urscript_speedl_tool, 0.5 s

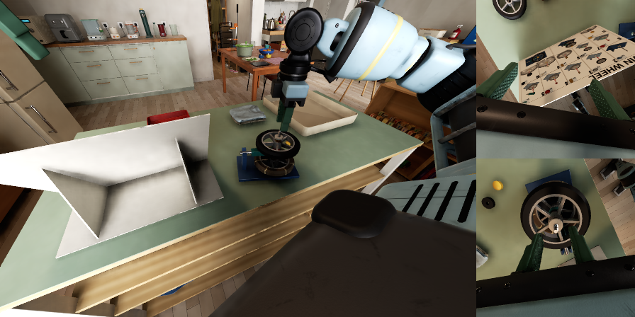R 129 239 409, -1 100 0, 2 0 -100, 40. L -348 40 286, 7 96 28, 97 0 -24, 110. Base. Camera 430, 0 68 73, 100 0 0

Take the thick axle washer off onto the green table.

speedl(in_tool([-0.001, -0.003, 0.067, 0.00, 0.00, 0.00]), a=5) # right
rq_move(162) # right
speedl(in_tool([0.000, 0.000, 0.000, 0.00, 0.00, 0.00]), a=5) # left
rq_move(0) # left
set_base([0.000, 0.000, 0.000])
